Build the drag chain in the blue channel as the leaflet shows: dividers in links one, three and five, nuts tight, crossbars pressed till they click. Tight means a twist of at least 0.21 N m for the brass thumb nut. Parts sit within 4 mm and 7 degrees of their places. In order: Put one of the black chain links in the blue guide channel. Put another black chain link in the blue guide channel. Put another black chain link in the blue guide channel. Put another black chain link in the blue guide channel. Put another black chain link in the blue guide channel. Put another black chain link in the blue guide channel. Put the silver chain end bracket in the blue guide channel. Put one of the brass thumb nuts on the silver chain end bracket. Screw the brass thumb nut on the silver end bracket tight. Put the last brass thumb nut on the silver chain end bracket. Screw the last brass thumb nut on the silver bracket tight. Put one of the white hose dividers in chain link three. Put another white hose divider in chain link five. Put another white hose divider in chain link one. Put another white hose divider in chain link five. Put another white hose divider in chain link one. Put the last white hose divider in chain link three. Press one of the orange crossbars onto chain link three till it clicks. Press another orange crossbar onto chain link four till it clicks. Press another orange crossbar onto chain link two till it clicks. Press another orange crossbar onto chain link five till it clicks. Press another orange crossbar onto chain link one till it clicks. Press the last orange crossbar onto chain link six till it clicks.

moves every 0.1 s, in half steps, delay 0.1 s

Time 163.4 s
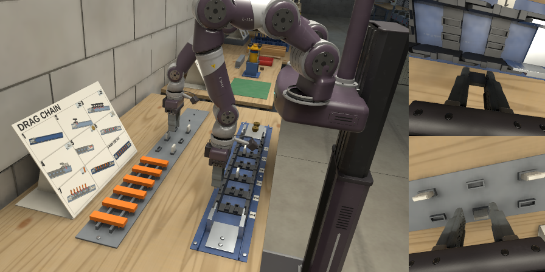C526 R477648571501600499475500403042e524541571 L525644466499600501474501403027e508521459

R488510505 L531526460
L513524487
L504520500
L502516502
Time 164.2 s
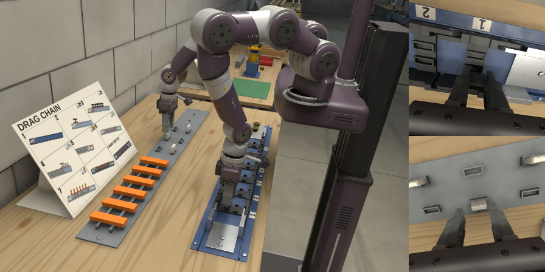C526 R474650571500600500475500403042e524543572 L530652459500600500474500403027e508529451

hold
hold
R502498502
R504498502 L502498502
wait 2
R502498502
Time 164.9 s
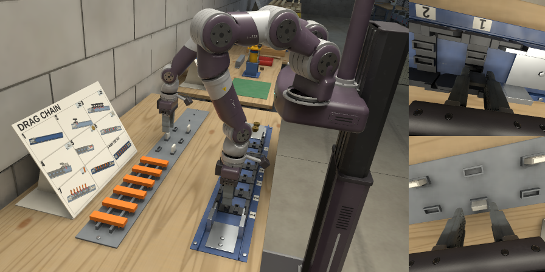C526 R474650572500600500475500403042e524543572 L529652460500600500474500403027e508529451

hold
R502500498 L504500504
R502504494 L507506511
R501512492 L507510511
R500520496 L504512504
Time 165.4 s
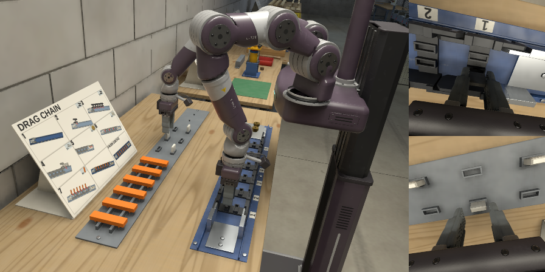C526 R474651570500600500475500403042e524545571 L530653461500600500474500403027e507531453

R502528500 L502514502
R504532500500500500500 L502514502
R504526500 L504512502
hold
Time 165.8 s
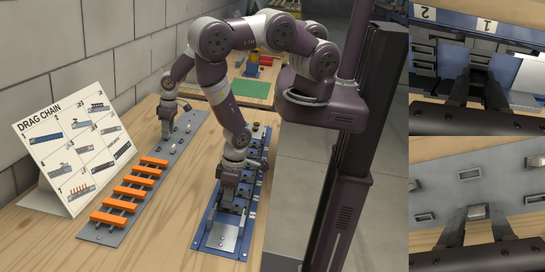C526 R474657570500600500475500403042e524551571 L530656461500600500474500403027e507534453

hold
hold
R502498500500500500460 L502502500498500498515
R502498502500500500460
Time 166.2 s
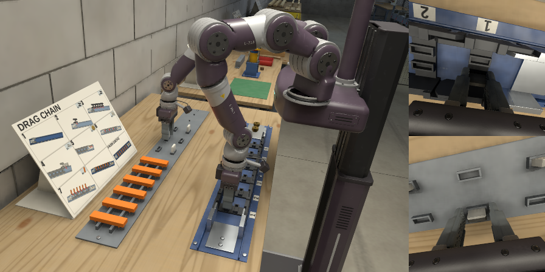C526 R474658570500600500475500403040e524551571 L530656461500600500474500403032e507534453

R502498502500500500460
hold
R502488500 L504476502
R502472500 L504438502
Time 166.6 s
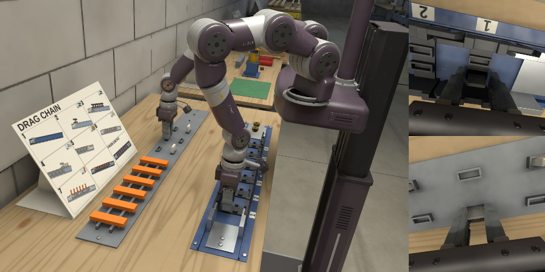C526 R474657570500600500475500403027e524551571 L530655461500600500474500403042e507533453

R518464501 L492430523
R546468502 L475452562
R572476504 L462478593
R592482503 L457490605502502500500
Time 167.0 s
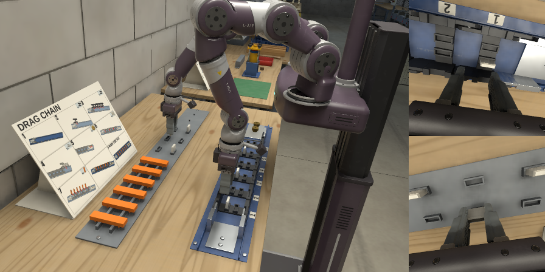C526 R482651570499600500475500403027e525538571 L526645472500600499474499403042e506521471

R604484502 L457496607
R608486501 L457498605
R608488501 L457498607
R608488501 L457498607
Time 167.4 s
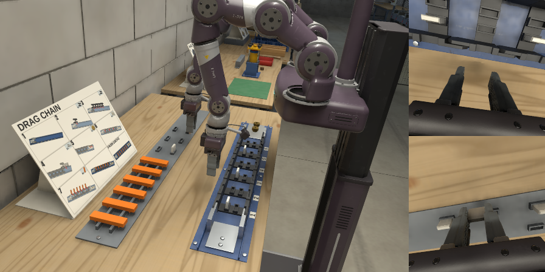C526 R504648571499600500475500403027e531526571 L516645494500600499474499404042e508518497

R608488503 L455498607
R608488503 L453498607
R606490502 L455498607
R606490500e512480505 L455498605e513502535
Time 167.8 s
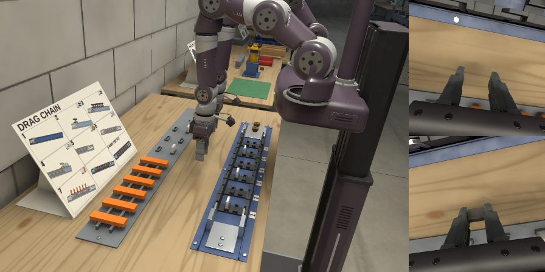C526 R526646572500600500475500403027e536519572 L507645516501600499474500404042e513518513

R606488500e510486505 L455496605
R606488500e514490505 L455496609
R598490500e516498505 L457498607
R588492499e512502505 L457498607
